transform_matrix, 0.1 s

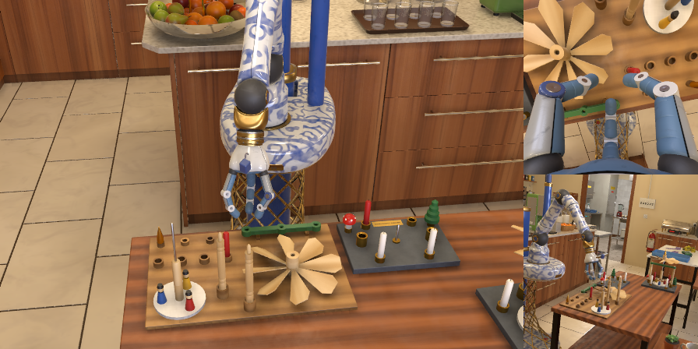R 554 3 136, 37 -1 -93, -47 -86 -18, 39, tips 0 -27 146, 24 14 147, -24 14 146. Base. Camera 1608 121 901, -84 -7 -53, -8 100 0
matrix: 0.799 -0.472 0.373 0.554 -0.506 -0.862 -0.007 0.003 0.326 -0.183 -0.928 0.136; gripper: 0.039; thumb: 0.000 -0.027 0.146; index: 0.024 0.014 0.147; middle: -0.024 0.014 0.146
base: 0.000 0.000 0.000

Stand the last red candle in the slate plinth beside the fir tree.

matrix: 0.763 -0.522 0.380 0.569 -0.554 -0.832 -0.030 -0.033 0.332 -0.188 -0.924 0.127; thumb: 0.000 -0.027 0.147; middle: -0.023 0.014 0.147
